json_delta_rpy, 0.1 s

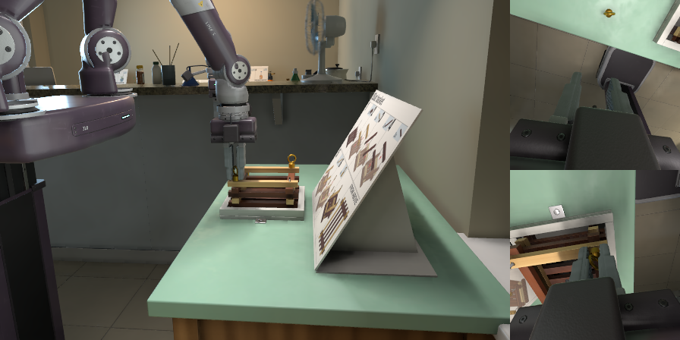R 390 86 97, 0 1 -100, -100 -4 0, 14. L 297 362 172, -1 -1 -100, 13 -99 0, 36. Base. Camera 565 -816 338, -14 96 -25, 99 14 -2

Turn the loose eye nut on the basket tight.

{"right": {"rotation": {"roll": 0.2, "pitch": 0.2, "yaw": -12.0}, "grip": 0.00}}
